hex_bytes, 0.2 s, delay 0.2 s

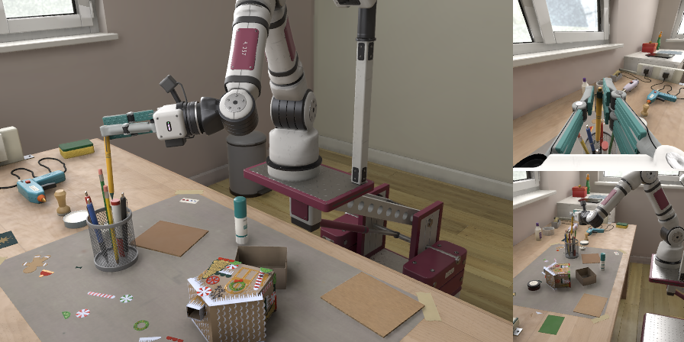R -287 253 866, -99 10 2, 3 5 100, 13. Camera 546, -1 37 93, 100 4 0

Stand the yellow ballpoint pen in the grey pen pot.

67A805841800800800ED8
